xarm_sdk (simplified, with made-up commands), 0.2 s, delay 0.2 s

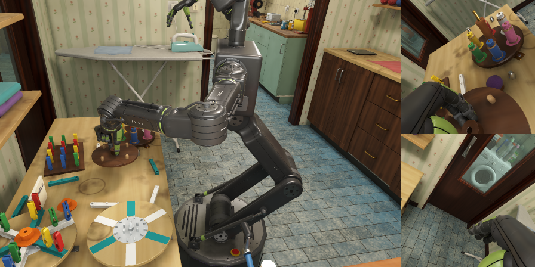R 286 -399 1208, 0 0 -100, 100 0 0, 96, tips 15 -12 123, 21 106 124, 4 106 125, -13 107 122, -28 104 102. L 418 325 898, 0 0 -100, -52 86 0, 21, tips 15 -28 124, 23 -63 126, 5 -64 125, -9 -41 57, -21 -40 52. Base. Camera 106 1141 1437, 2 -87 -49, -100 -6 5
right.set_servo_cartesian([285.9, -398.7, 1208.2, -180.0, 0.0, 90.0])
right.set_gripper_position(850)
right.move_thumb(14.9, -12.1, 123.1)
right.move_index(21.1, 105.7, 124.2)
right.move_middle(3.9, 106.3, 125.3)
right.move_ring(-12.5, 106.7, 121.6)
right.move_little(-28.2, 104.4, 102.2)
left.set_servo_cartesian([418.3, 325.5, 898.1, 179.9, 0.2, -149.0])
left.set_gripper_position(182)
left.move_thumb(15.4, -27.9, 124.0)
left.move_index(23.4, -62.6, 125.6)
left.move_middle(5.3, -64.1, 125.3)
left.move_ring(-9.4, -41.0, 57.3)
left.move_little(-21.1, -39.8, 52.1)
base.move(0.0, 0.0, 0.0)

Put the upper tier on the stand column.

right.set_servo_cartesian([286.1, -399.1, 1208.0, -180.0, -0.1, 90.0])
left.set_servo_cartesian([423.4, 236.9, 937.9, 179.8, -0.2, -148.1])
left.set_gripper_position(52)
left.move_thumb(17.3, -50.0, 117.0)
left.move_index(21.7, -51.3, 122.2)
left.move_middle(5.3, -52.9, 120.9)
left.move_ring(-10.0, -41.6, 56.7)
left.move_little(-21.1, -40.8, 51.3)
